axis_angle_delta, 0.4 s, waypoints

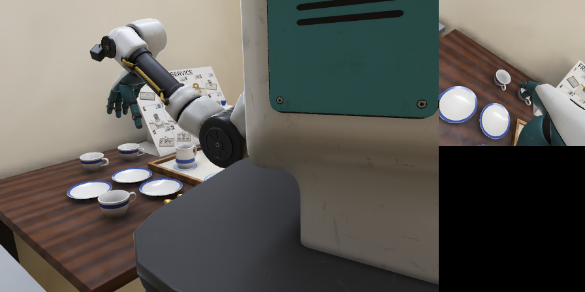R 611 -316 196, 0 0 -100, 94 -34 0, 96, tips 15 -14 122, 25 133 108, 4 127 121, -15 125 114, -35 118 91. Base. Camera -53 308 396, 51 -81 -30, -85 -53 -2

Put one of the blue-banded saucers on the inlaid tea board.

position: 6.1 -4.3 -12.0; rotation: 0.01 0.01 -1.00 11.6; thumb: 0.0 0.0 0.0; index: 0.0 0.0 0.0; middle: 0.0 -0.1 0.0; ring: 0.0 -0.1 0.0; little: 0.0 0.1 -0.1
base: 0.0 0.0 0.0
